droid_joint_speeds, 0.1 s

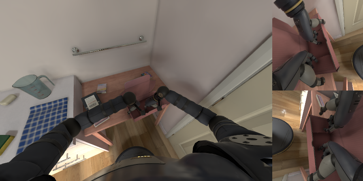R joints 23 41 -44 104 52 -75 -26, 424 -194 33, -12 -30 -95, 37 87 -32, 63, tips 16 -8 123, 15 95 126, 6 43 75, -10 41 66, -21 39 60. L joints 43 11 -73 97 31 -86 18, 420 -36 65, -9 37 -92, -58 73 35, 38, tips 15 -11 124, 15 -85 125, 6 -43 74, -10 -40 66, -22 -39 60. Torso joints 786. Base. Head -10 52. Camera 121 -13 691, 61 -11 -79, -17 -98 0

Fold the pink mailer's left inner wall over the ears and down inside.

[-0.01, 0.00, 0.00, 0.00, 0.00, 0.01, 0.00, 0.32, 0.000, 0.000, 0.000, 0.008, 0.011, 0.003, 0.000, 0.000, 0.000, 0.000, 0.000, 0.000, 0.000, 0.000, 0.000, -0.21, 0.23, -0.06, 0.36, -0.41, 0.37, -0.36, 0.62, 0.000, 0.000, 0.000, 0.002, 0.009, 0.000, 0.000, 0.000, 0.000, 0.000, 0.000, 0.000, 0.000, 0.000, 0.000, 0.004, 0.000, 0.000, 0.00, 0.00, 0.00]
